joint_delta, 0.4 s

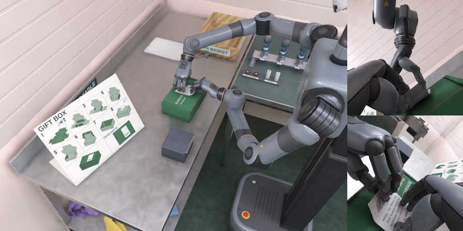R joints 68 46 -71 71 116 -57 -61, 638 -106 96, 0 2 -100, 6 100 2, 31, tips 17 23 123, 26 70 124, 6 70 125, -15 71 121. L joints 24 9 -63 78 -69 -60 100, 580 -100 107, 79 -5 -62, -62 5 -79, 0, tips 17 -38 124, 24 -51 125, 6 -51 125, -13 -48 121. Torso joints 704. Base. Camera 262 949 1099, 26 -62 -74, -93 -38 0

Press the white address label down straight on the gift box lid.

R496494495494495503497499t500501500i500501500m500500500r500500500 L500500504510505500488502t500503500i500497500m500497500r500497500 B500500500
